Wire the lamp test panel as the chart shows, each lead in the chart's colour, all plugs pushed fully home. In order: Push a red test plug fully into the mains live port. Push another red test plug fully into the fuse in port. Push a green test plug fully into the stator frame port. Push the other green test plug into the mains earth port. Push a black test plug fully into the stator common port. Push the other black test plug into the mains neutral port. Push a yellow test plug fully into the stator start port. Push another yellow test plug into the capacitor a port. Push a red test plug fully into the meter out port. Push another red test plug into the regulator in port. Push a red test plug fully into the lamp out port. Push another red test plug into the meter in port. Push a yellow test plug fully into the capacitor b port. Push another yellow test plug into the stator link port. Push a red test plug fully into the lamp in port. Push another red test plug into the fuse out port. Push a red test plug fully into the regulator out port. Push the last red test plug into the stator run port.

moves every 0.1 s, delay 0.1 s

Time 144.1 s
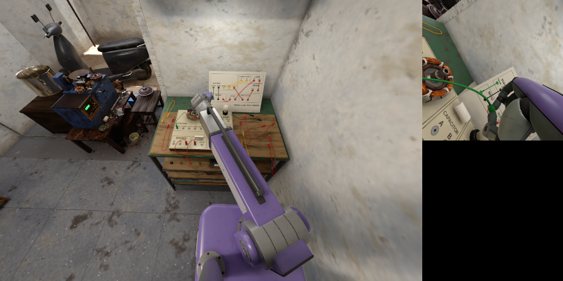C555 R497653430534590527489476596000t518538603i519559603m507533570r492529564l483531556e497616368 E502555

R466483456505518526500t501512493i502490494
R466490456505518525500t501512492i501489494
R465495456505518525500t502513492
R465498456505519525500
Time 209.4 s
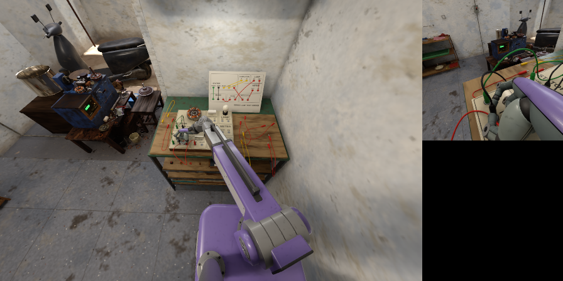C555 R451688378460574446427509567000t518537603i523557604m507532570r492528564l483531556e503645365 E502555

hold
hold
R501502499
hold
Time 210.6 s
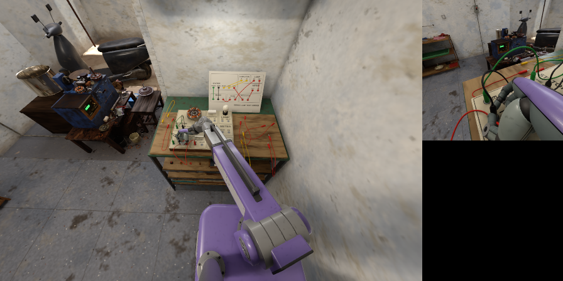C555 R451689378460574446427509567000t518537604i519557603m507532570r492528564l483531556e502646365 E502555

hold
R501502500501500499500
hold
R501503500502500498500
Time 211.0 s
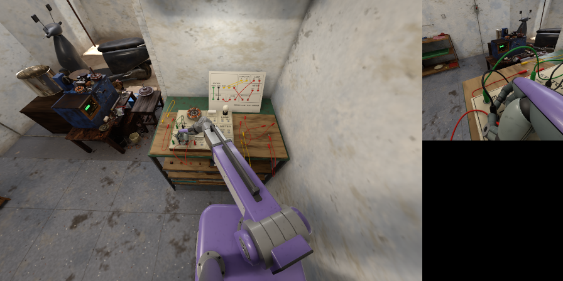C555 R451689378460575447427509567000t518537604i519557603m507532570r492528564l483531556e502646365 E502555

R501503500502500498500
R501503499
R502504499501500499500
hold
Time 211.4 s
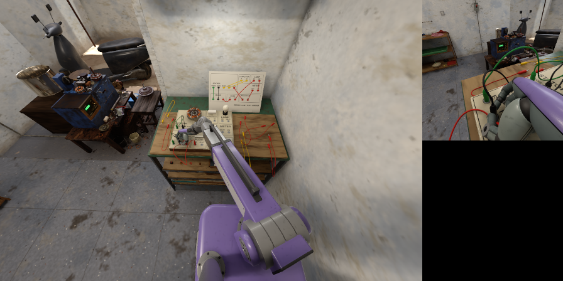C555 R451689378462576448427509568000t518537604i519557603m507532570r492528564l483531556e502645364 E502555

hold
hold
R501502500
R501500500t501516490
Rt500511493i502490494m500500503r500501502l501500503
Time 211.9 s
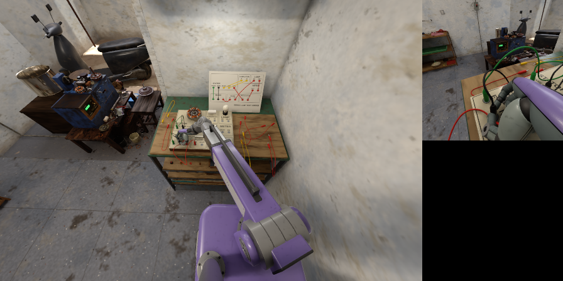C555 R451689378462577449427509568000t519537604i519557603m507532570r492528564l483531556e501645364 E502555

Rt499502497i500500499m500501507r500500505l500500505
Rt499495501i499507502m500501513r500501509l499501512
Rt499494502i498507502m499502512l499500508
Rt499493503i498506502m499503509
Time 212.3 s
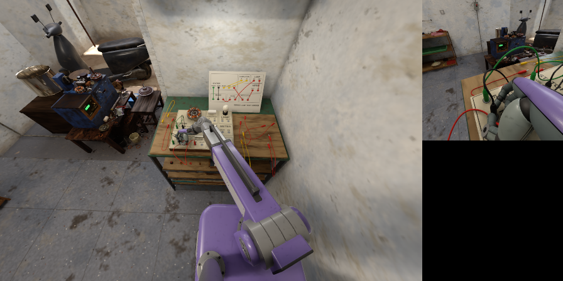C555 R451689378462577449427509568000t518534604i519561604m507533580r492529572l482531564e501645364 E502555

Rt499496500i499503501r500501503l500501502
R502499499i500501500l500501502
Rt499499498i500499500m500501501r500501502l500501502
Rt500500499r499501502l500501504
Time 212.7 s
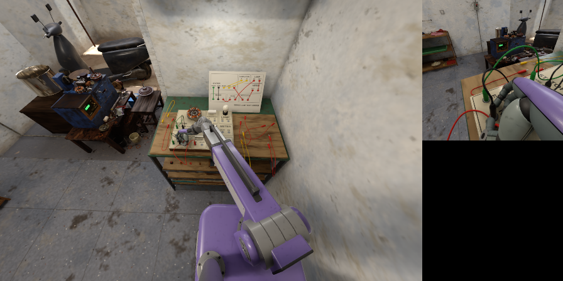C555 R451690378462577449427509568006t517529605i518566605m506536586r492530576l482532567e502645364 E502555

Rt500501500
Rt500502500l500500502
hold
Rt500501500
hold
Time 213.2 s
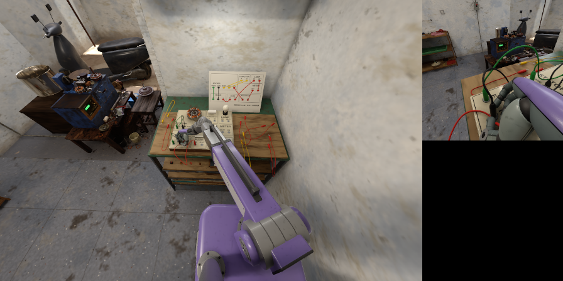C555 R451690378462577449427509568005t517531604i518565605m506536586r491531578l481532570e502645364 E502555

hold
R501495500499500504500t501501500
R501491500498500509500
R501488500497500512500
R501489500496500512500
R501492501497500509500
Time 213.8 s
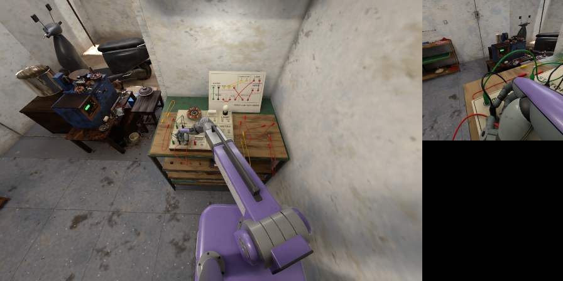C555 R451687378457573447426505568004t518531604i518565605m506536586r491531578l481532570e505646364 E502555

R501496500499500504500t499500500
hold
Rt499501500i500498500
Rt500504500i501495499
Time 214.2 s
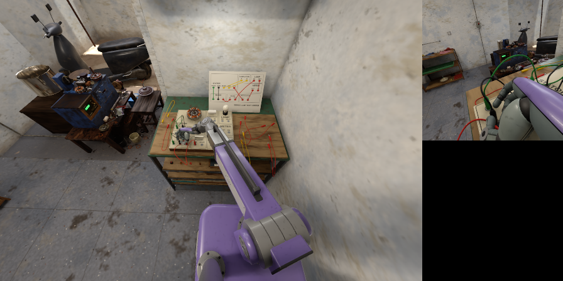C555 R451685378450567445426500567004t517532604i518565605m506536586r491531578l481532570e506648365 E502555

Rt500505500i501495499
Ri501495499
Ri500495499
Ri500495498
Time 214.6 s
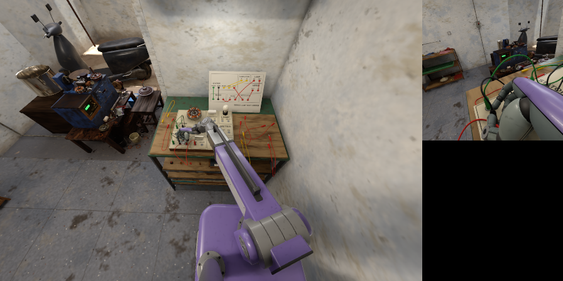C555 R451685378450567445426500567000t517535605i519560604m506536586r491531578l481532570e506648365 E502555

Rt501504497i501494496m500500499r500500498l501500499
Rt502512492i503488491m500498496r501499496l502499497
Rt502513492i503488492l502499496
Rt501514492i502488492m500498496r500499496l502499496
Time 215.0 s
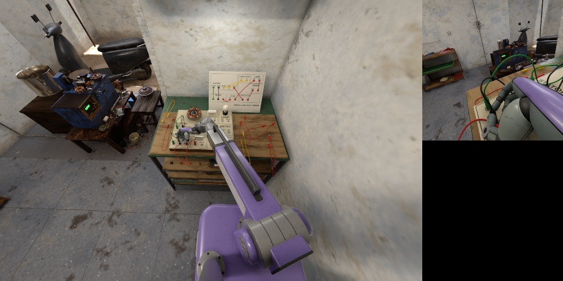C555 R451685378450567445426500567000t518536604i519556603m506536585r491531577l482532569e506648365 E502555

Rt501515491i503487492m500498496r500499496l501499496
Rt501516490i503487491m500499496r500499496l501499496
Rt501516489i502486490m501499496r500499496l501500497
Rt501517488m501499496r500499496l501500498
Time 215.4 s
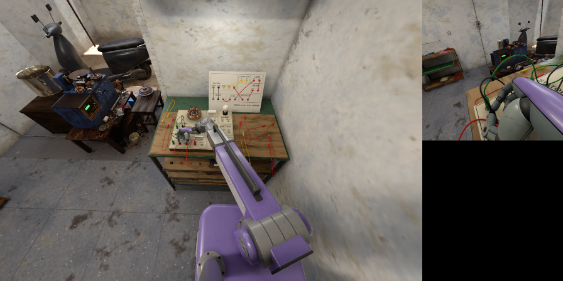C555 R451685378450567445426500568000t519536605i519556603m506533580r492530572l483530563e506648365 E502555

Rt501518487i503485489m500499496r500499496l501500498
R501501500m500499496r500499496l500500498
R501502500t501519486i503484488m500500496r500500496
hold
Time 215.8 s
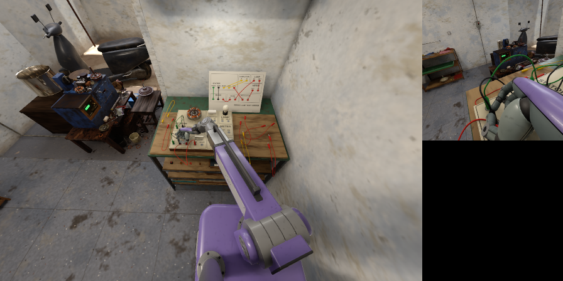C555 R451685378450567445426500568000t519536605i520556603m507532575r492528569l484530560e506648365 E502555

R500503499t501520486m500500497r500500497l500501498
R500504499
R500505499m500500498r500500497
hold
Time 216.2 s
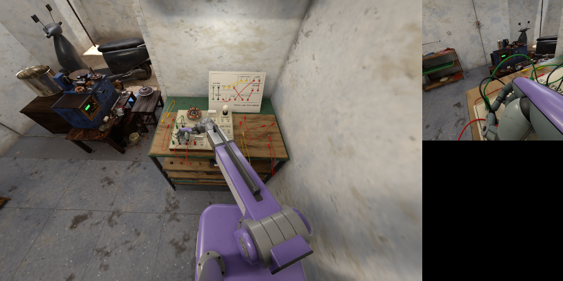C555 R451685378450567445426500568000t520536605i520555603m507532571r492528566l483531558e506648366 E502555

R500505499
R500506499
R500507499
R500507499
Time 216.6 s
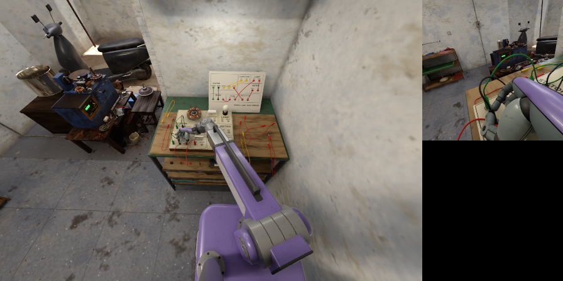C555 R450686378450567445426500568000t521536605i520555602m507532570r492528565l483531557e506649366 E502555

R500508499
R500508499
hold
hold
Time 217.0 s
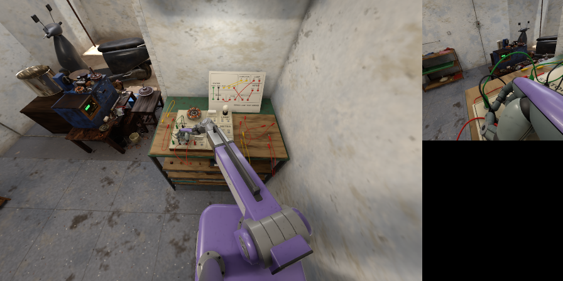C555 R450687379450567445426500568000t522536605i520555602m507532570r492528565l483531557e506649366 E502555

hold
R500503498
R500500498
R501498498
